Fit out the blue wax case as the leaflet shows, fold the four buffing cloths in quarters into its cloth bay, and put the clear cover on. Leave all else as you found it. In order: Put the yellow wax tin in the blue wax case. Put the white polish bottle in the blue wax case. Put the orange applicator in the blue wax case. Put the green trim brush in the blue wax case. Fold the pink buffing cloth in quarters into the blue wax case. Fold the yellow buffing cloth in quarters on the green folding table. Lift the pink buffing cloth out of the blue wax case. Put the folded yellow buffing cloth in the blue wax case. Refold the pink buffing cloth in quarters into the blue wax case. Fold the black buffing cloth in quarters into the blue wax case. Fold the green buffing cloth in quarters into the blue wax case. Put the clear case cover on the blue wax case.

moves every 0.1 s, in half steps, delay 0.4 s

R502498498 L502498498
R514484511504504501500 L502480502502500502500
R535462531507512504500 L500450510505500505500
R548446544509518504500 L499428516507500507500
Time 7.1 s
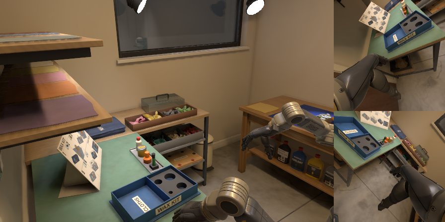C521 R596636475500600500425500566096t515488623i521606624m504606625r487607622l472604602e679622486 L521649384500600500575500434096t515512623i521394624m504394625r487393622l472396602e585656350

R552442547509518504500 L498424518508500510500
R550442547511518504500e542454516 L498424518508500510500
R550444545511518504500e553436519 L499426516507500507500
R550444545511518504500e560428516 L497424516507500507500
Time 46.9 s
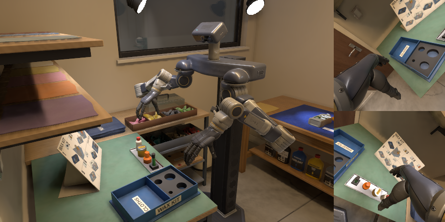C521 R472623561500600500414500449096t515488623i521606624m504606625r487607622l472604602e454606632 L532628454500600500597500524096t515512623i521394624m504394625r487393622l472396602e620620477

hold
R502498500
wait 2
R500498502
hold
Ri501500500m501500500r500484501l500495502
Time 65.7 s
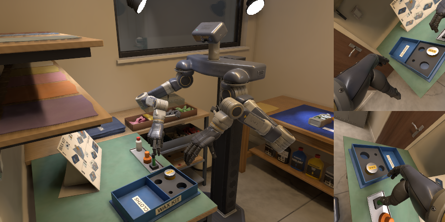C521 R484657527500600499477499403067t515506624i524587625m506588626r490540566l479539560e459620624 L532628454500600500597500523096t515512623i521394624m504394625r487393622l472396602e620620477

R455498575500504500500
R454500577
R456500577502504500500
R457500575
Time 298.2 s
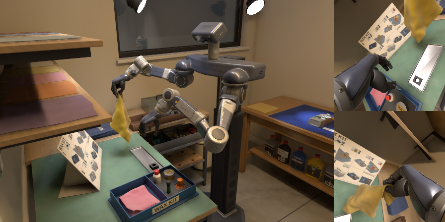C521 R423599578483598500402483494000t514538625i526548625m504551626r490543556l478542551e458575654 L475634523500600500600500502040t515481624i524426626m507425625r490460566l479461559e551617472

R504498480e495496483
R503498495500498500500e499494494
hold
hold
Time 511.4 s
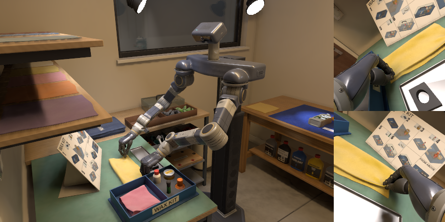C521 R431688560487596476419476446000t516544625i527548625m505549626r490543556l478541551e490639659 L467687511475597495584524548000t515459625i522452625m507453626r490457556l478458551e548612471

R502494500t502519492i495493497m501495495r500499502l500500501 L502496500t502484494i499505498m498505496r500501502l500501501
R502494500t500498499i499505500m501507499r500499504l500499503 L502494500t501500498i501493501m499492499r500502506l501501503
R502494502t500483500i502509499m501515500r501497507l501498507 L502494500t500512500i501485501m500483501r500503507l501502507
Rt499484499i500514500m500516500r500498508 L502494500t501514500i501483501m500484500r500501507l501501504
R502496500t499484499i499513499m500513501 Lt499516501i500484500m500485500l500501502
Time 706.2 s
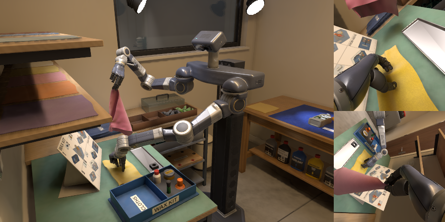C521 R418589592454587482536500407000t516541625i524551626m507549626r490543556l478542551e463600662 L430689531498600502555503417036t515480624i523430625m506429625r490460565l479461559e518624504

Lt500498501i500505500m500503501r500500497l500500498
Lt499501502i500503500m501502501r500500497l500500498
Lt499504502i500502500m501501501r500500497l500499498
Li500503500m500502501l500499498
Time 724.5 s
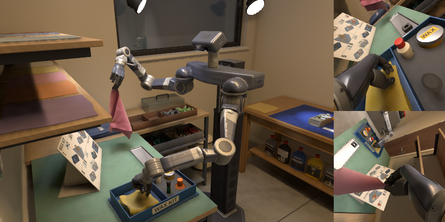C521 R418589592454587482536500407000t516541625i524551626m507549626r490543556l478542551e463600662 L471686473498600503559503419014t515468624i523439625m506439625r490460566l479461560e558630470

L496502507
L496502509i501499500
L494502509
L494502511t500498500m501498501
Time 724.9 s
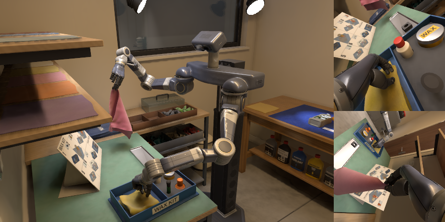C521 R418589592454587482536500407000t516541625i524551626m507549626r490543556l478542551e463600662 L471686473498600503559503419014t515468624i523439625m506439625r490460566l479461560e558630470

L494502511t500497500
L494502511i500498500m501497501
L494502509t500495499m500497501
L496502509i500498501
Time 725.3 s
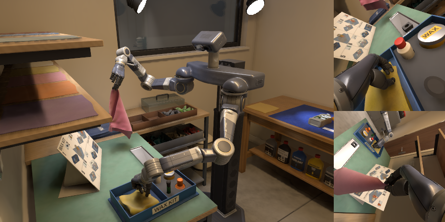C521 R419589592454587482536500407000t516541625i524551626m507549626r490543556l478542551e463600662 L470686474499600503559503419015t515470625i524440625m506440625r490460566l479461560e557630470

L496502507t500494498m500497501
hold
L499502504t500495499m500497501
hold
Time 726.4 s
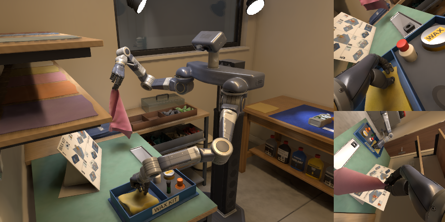C521 R418589592454587482536500407000t516541625i524551626m507549626r490543556l478542551e463600662 L469686476498600503559503419013t515467624i524438626m506438625r490460566l479461560e556631471

Re505492503 L504466501t500503501i500501500e496466501
R504498501e505492503 L502470500m500502499e496470501
Re504494501 L502478500e496478501
L502486500e496486501
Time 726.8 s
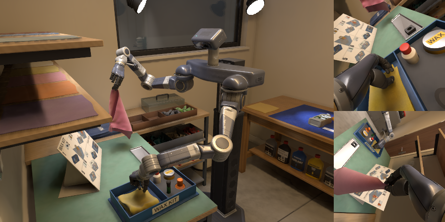C521 R418590592454587482536500407000t516541625i524551626m507549626r490543556l478542551e464599663 L468681476498600503559503419013t515465623i524438625m507436626r490460566l479461560e556624470

hold
hold
hold
hold
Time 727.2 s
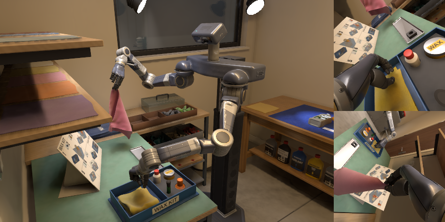C521 R418590592454587482536500407000t516541625i524551626m507549626r490543556l478542551e465597664 L468676476498600503559503419014t515467624i524439626m507439625r490460566l479461560e556619470

hold
R505498497500496500500 L502486500t500504500i500496500m500496500
R505498495500492500500 L502474500t500509500i500491500m500491500
R505498493500490500500 L504460501
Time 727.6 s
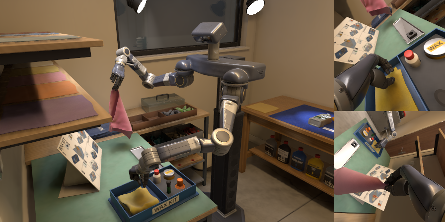C521 R418590592454587482536500407000t516541625i524551626m507549626r490543556l478542551e465597664 L468675476498600503559503419014t515467624i524439626m507439625r490460566l479461560e556619470

R508498491500490500500 L504450501t500506500
R508498489500488500500 L502448502
R509498487500484500500 L499452506502498498500
R509498485500484500500 L495460513509492496500
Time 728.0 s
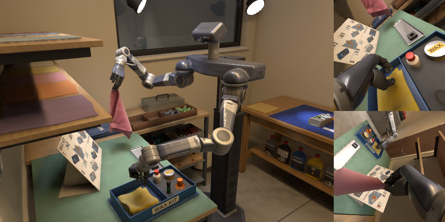C521 R419590590455587479542500409000t516541625i524551626m507549626r490543556l478542551e465597663 L468669476498600503559503419030t515475624i524431626m507431625r490460566l479461560e556617469

R509498485502484500500 L492466521513486494500
R509498487502484500500 L491472525516482493500
R509498487500484500500 L491474527518482493500e496492499
R509498487500484500500 L493476527518482493500e496496499
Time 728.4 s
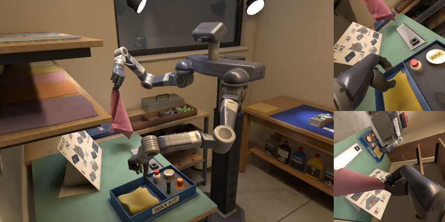C521 R420589587458587475551500414000t515541625i524551626m507549626r490543556l478542551e463597660 L467659478500600507562505422032t515477624i524430626m507430625r490460566l479461560e556614468

R509498487500484500500 L493476525516482493500e495502503
R509498487500484500500 L491476525517484495500e497502504
R509498487500484500500 L491478525517484495500e495502503
R509500485500484500500e492490488 L493478527518482493500
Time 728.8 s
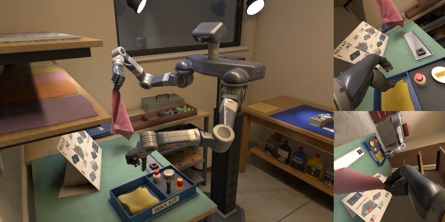C521 R421589585461587471560500420000t515541625i524551626m507549626r490543556l478542551e461596657 L465655484503598518572510431032t515477624i524430626m507430625r490460566l479461560e555613468

R509500487500484500500e493484493 L493478527518482493500
R509498487500484500500e493480493 L491476525516482493500
R509498487502484500500e493478493 L491476525516482493500
R509498487502484500500e494482491 L493478527516484493500
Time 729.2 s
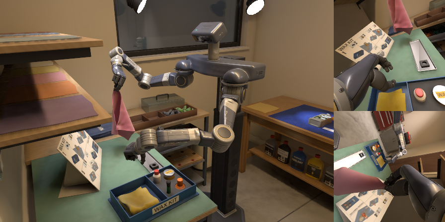C521 R423590581465587465571500429000t515541625i524551625m507549626r490543556l478542551e459595654 L463649491505594533581515444032t515477624i524430626m507430625r490460566l479461560e555614468

R509498487500486500500e492484488 L493482525518484493500
R507498487500486500500e493486486 L489484524518482493500
R507500487500484500500e493484486 L489488524518482493500
R509498485500484500500e493482486 L489490524515484495500
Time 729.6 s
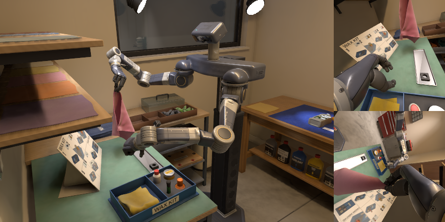C521 R424590579469588463578501437000t515541625i524551625m507549626r490543556l478542551e458591653 L461645496505590543588516455032t515477624i524430626m507430625r490460566l479461560e555615468

R509498487500484500500e493482486 L489492522515484495500
R509498487500484498500e493480486 L491492523516482493500
R509498485500484498500e491482484 L491490525518482493500
R509498485500484500500e491482482 L489490524518482493500e499504504
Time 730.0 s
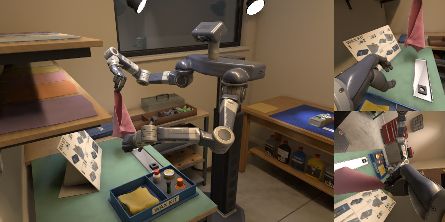C521 R425590576474588460585500447000t515541625i524551625m507549626r490543556l478542551e457588651 L457642502503584555594516469032t515477624i524430626m507430625r490460566l479461560e556617469

R509498487500484500500e493482482 L489492524516482493500e499512506
R509498487500484500500e494484480 L489492524516482493500e501514506
R509498487500484500500e492486478 L489490524517482495500
R509498485502484500500e492484476 L491492523517484495500
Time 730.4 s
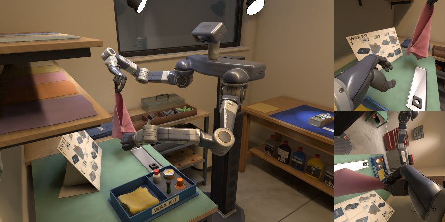C521 R427589573480588457590500457000t515541625i524550625m507549626r490543556l478542551e455584648 L455640507500576565598514484032t515477624i524430626m507430625r490460566l479461560e556619470

R509498485502484500500 L491492523516484493500
R509500485500484500500 L489490524516482493500
R507500487500484500500e494488476 L489492524518482493500
R506498489500486500500e496478481 L491492525518482493500
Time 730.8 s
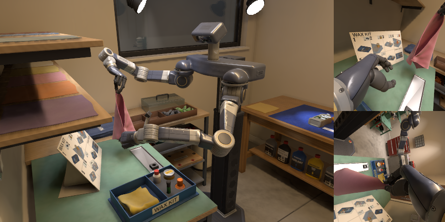C521 R428589570485588455595500469000t515541625i524550625m507549626r490543556l478542551e454580645 L451638513494567574599510499032t515477624i524430626m507430625r490460566l479461560e557622471

R508498491500488500500e497484483 L491492525515484495500
R507498493500492500500e497492485 L494492519513486496500
R505498493500494500500 L497494514509490496500
R503498496500496500500 L499496506
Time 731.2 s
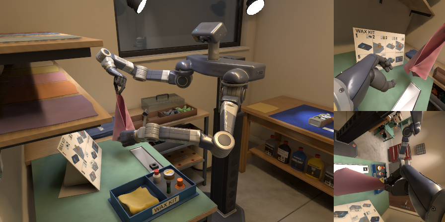C521 R429589567491588454598500480000t515541625i524550625m507549626r490543556l478542551e453577640 L448636518488558581599504513032t515477624i524430626m507430625r490460566l479461560e558623472

L502498502
L502498500
hold
hold
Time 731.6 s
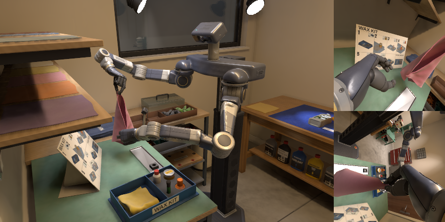C521 R430589565494588453599499485000t515541625i524550625m507549626r490543556l478542551e453576638 L447635521483553583598500520032t515477624i524430626m507430625r490460566l479461560e558624473

hold
R504498499
L502500498
hold
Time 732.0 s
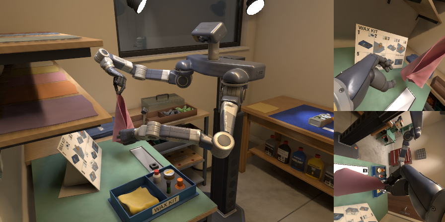C521 R430589565494588453599499485000t515541625i524550625m507549626r490543556l478542551e453576638 L447635521483553583598500520032t515477624i524430626m507430625r490460566l479461560e558624473

hold
hold
hold
hold
hold
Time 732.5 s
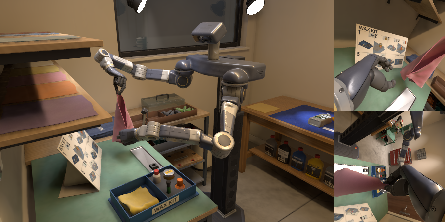C521 R430589565494588453599499485000t515541625i524550625m507549626r490543556l478542551e452576638 L447635521483553583598500520032t515477624i524430626m507430625r490460566l479461560e558624473

hold
hold
hold
hold
hold
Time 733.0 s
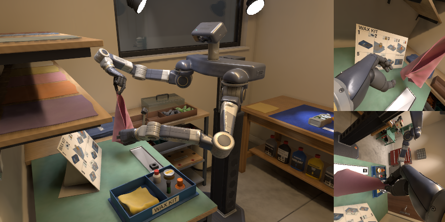C521 R430589565494588453599499485000t515541625i524550625m507549626r490543556l478542551e452576638 L447635521483553583598500520032t515477624i524430626m507430625r490460566l479461560e558624473

hold
hold
hold
hold
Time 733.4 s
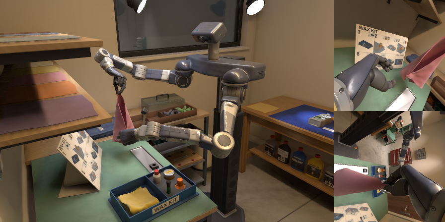C521 R430589565494588453599499485000t515541625i524550625m507549626r490543556l478542551e452576638 L447635521483553583598500520032t515477624i524430626m507430625r490460566l479461560e558624473

hold
hold
hold
hold
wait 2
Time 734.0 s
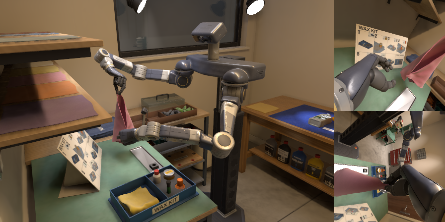C521 R430589565494588453599499485000t515541625i524550625m507549626r490543556l478542551e452576638 L447635521483553583598500520032t515477624i524430626m507430625r490460566l479461560e558624473

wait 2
L500502508502504500500t500498500i500502500m500501500
L497504518504508499500t501493499i499504499m500503499r500500499l500500499
L495508526504510499500t500497500i500502500m500501500r499500500l500500499
L492508529504512499500t500500501m500501500r500500501l501500500
L492508531506514499500t500502500r500500501l500500501
L492510531506516499500
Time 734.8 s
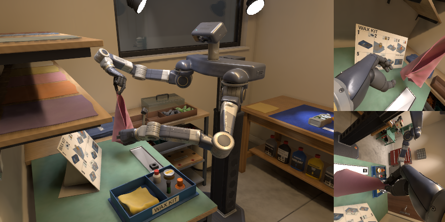C521 R430589565494588453599499485000t515541625i524550625m507549626r490543556l478542551e452576638 L446635522485552584598500518030t515476624i524431626m507430625r490460566l479461560e556625474

L492510531504516499500t500501500
L492510531505514497500
L492508531507514497500
L492508531506514499500e466492520
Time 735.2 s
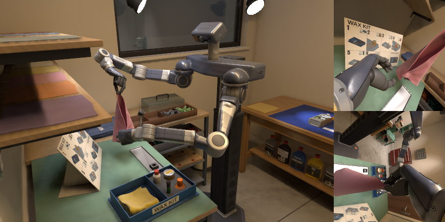C521 R430589565494588453599499485000t515541625i524550625m507549626r490543556l478542551e452576638 L444637529494549587600498508027t515474624i524432626m507432625r490460566l479461560e550626478

L494508531504512499500
L496508532504510499500
L502508533502506498500
L506508534500502500500
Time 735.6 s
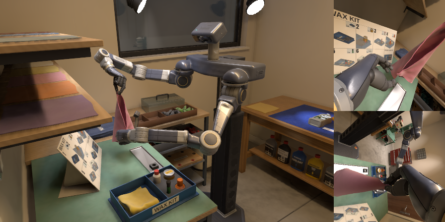C521 R430589565494588453599499485000t515541625i524550625m507549626r490543556l478542551e453576638 L442640536505545589600496496028t515475625i524432626m507432625r490460566l478461560e543625482

L508506534
L508504532
L505502525
L505502517
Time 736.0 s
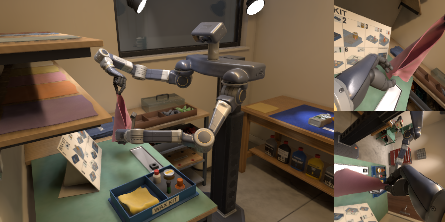C521 R430589565494588453599499485000t515541625i524550625m507549626r490543556l478542551e453576638 L442642543511543590599495490028t515475625i524432626m507432625r490460566l478461560e540625485

hold
hold
hold
hold
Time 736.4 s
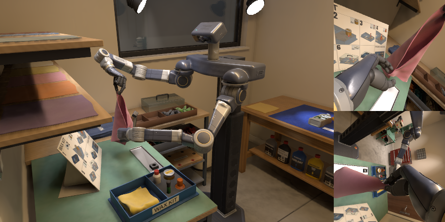C521 R430589565494588453599499485000t515541625i524550625m507549626r490543556l478542551e453576638 L442643549511543590599495490028t515475625i524432626m507432625r490460566l478461560e540627486

L504498501
hold
hold
hold
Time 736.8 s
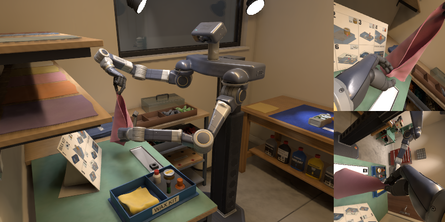C521 R430589565494588453599499485000t515541625i524550625m507549626r490543556l478542551e453576638 L442643550511543590599495490028t515475625i524432626m507432625r490460566l478461560e540627486

hold
hold
hold
hold
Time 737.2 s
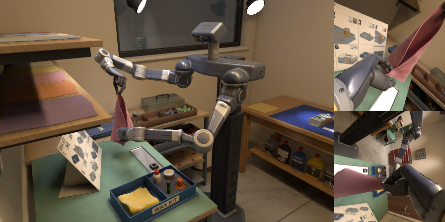C521 R430589565494588453599499485000t515541625i524550625m507549626r490543556l478542551e453576638 L442643550511543590599495490028t515475625i524432626m507432625r490460566l478461560e540627486

hold
hold
hold
hold
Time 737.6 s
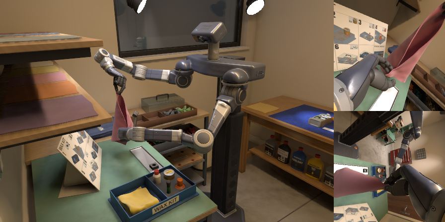C521 R430589565494588453599499485000t515541625i524550625m507549626r490543556l478542551e453576638 L442643550511543590599495490028t515475625i524432626m507432625r490460566l478461560e540627486

hold
hold
hold
hold
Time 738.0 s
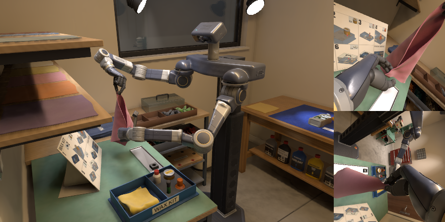C521 R430589565494588453599499485000t515541625i524550625m507549626r490543556l478542551e453576638 L442643550511543590599495490028t515475625i524432626m507432625r490460566l478461560e540627486

hold
hold
hold
hold
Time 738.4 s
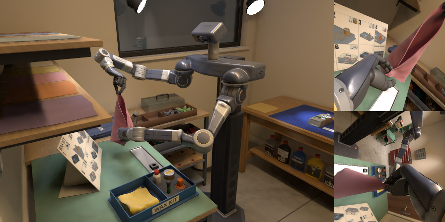C521 R430589565494588453599499485000t515541625i524550625m507549626r490543556l478542551e453576638 L442643550511543590599495490028t515475625i524432626m507432625r490460566l478461560e540627486

hold
hold
L502500500
L502502502
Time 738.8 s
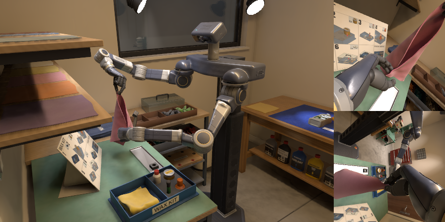C521 R430589565494588453599499485000t515541625i524550625m507549626r490543556l478542551e453576638 L442643550511543590599495490028t515475625i524432626m507432625r490460566l478461560e540627486

L499502506
L498504508
hold
hold
hold
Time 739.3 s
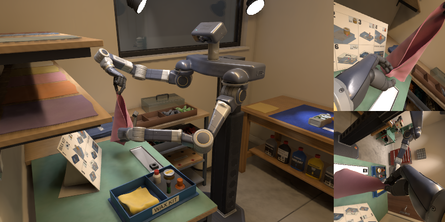C521 R430589565494588453599499485000t515541625i524550625m507549626r490543556l478542551e453576638 L442644550511543590599495490028t515475625i524432626m507432625r490460566l478461560e539627487

hold
Lt500496500i500504500m500502500
Lt500494500i500506500m500505500
Lt500494500i500506500
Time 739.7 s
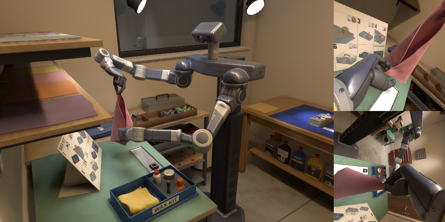C521 R430589565494588453599499485000t515541625i524550625m507549626r490543556l478542551e453576638 L442644551511543590599495490028t515475625i524432626m507432625r490460566l478461560e539627488

Lt500495500i500506500m500505500
Lt500495500i500506500m500505500
Lt500495500i500506500
Lt500495499i500507499m500505500
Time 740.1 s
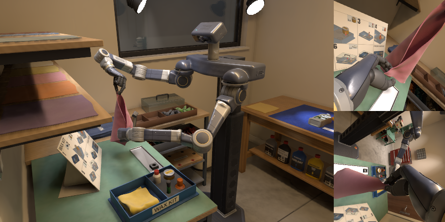C521 R430589565494588453599499485000t515541625i524550625m507549626r490543556l478542551e453576638 L442644551511543590599495490020t515471625i524436626m507435625r490460566l478461560e539627487

Lt500495499i500507499m500505500
Lt500495500i500506500m500505500
Li499505500m500505500
Lt500496500i499506499m500505500
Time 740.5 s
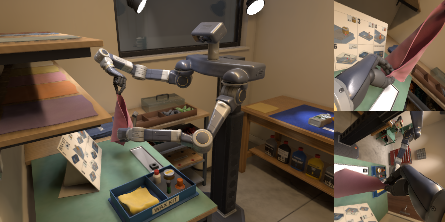C521 R430589565494588453599499485000t515541625i524550625m507549626r490543556l478542551e453576638 L442644551511543590599495490008t515465625i524443626m507440625r490460566l478461560e539627487

Lt500493500m500505500
Lt500494500m500506500
Lt500494498i499503499m499502499
Lt501488496i497507498m499506497r500500498l501500499
